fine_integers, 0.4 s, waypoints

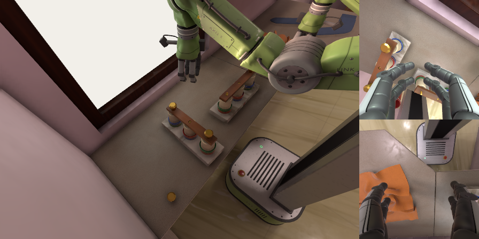R 233 -202 138, 0 0 -100, 0 100 0, 126, tips 18 -74 147, 18 74 147, -18 74 147, -18 -74 147. L 442 249 195, 0 -1 -100, 46 -89 1, 19, tips 19 18 146, 18 -17 147, -18 -18 147, -18 18 147. Base. Camera 111 602 603, 45 -37 -81, -72 -69 -9
23330,-20218,13782,0,-31400,-14,12610,1842,-7384,14667,1842,7366,14673,-1842,7365,14673,-1842,-7366,14673,44188,24945,19529,30437,7390,-82,1938,1860,1788,14647,1842,-1750,14662,-1842,-1774,14658,-1842,1772,14682,0,0,0

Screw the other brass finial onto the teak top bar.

23260,-20196,13805,-1,-31413,-4,12610,1842,-7381,14668,1842,7362,14675,-1842,7362,14675,-1842,-7362,14674,41017,35224,19714,28083,14073,-14,1970,1860,1801,14676,1842,-1785,14673,-1842,-1785,14664,-1842,1767,14703,-3,1,-1
